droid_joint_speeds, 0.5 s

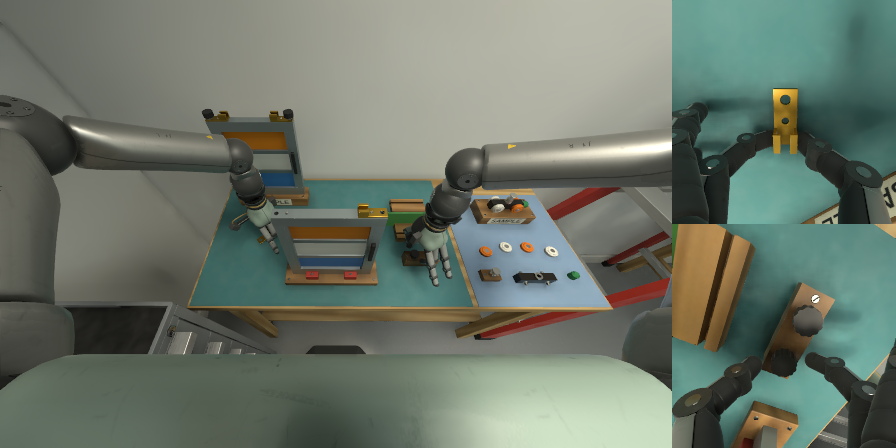R joints 104 46 -124 119 -64 -3 -50, 437 -237 59, 0 0 -100, -87 -49 0, 41, tips 0 -30 145, 23 101 131, 0 28 147, -23 99 132. L joints 99 33 -127 95 -57 5 12, 538 224 17, 0 0 -100, 75 66 0, 16, tips 0 19 144, 23 -77 145, 0 -15 145, -23 -87 141. Torso joints 715. Base. Head 0 55. Camera 127 0 648, 57 0 -82, 0 -100 0

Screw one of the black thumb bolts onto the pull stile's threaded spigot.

[0.00, 0.00, 0.00, 0.00, 0.00, 0.00, 0.00, 0.71, 0.000, 0.006, 0.001, 0.000, 0.000, 0.000, 0.000, -0.005, 0.000, 0.000, 0.000, 0.000, 0.00, 0.00, 0.00, 0.00, 0.00, 0.00, 0.00, 0.99, 0.000, 0.000, 0.000, 0.000, 0.000, 0.000, 0.000, 0.000, 0.000, 0.000, 0.000, 0.000, 0.000, 0.000, 0.000, 0.000, 0.00, 0.00]
